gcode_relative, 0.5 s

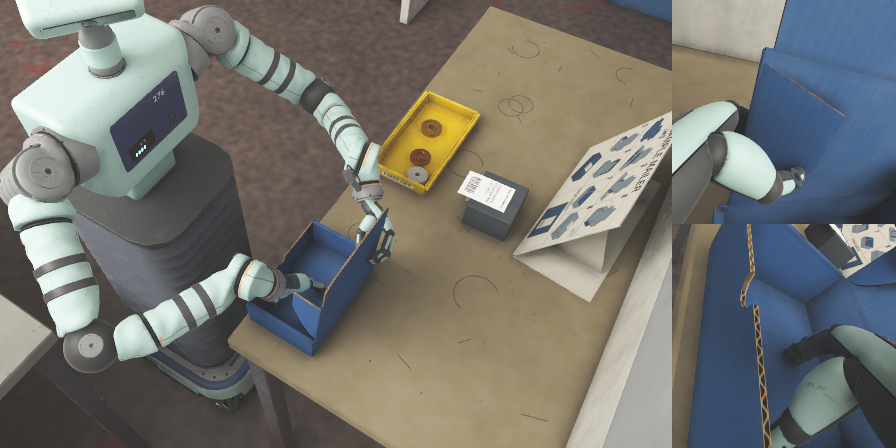R 444 -53 913, 2 2 -100, 63 77 3, 81, tips 13 -10 102, 18 88 105, 4 91 105. L 547 44 1042, -1 -87 -48, -98 -8 16, 9, tips 13 -32 102, 17 -51 104, 4 -56 104. Base. Camera 816 -519 2063, -29 48 -83, 85 52 0

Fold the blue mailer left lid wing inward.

T1 G91 G1 X-0.1 Y-0.3 Z-0.1 A0.0 B0.0 C0.0 S71.8
T1 M100 (middle) -1.0 -2.7 1.0
T2 G91 G1 X0.5 Y1.0 Z-0.5 A0.0 B0.0 C0.0 S0.0
T2 M100 (thumb) -0.8 0.7 0.9
T2 M100 (index) 0.1 1.4 0.7
T2 M100 (middle) 0.0 2.2 0.2
